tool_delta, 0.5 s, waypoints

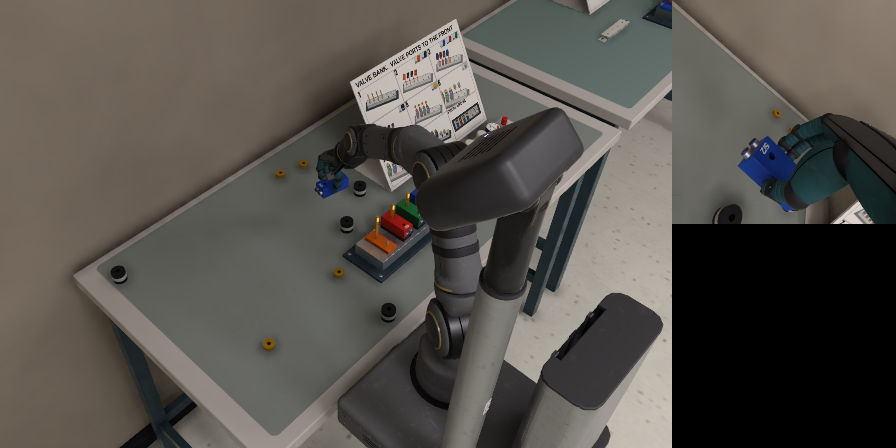R -12 1026 1135, 2 100 0, -55 1 84, 24, tips 12 22 104, 21 59 105, 6 59 105. Base. Camera 1173, 0 71 70, 100 0 0

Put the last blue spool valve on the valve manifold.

R475456468498500400485t503531486i498483495m499484493 B500500500
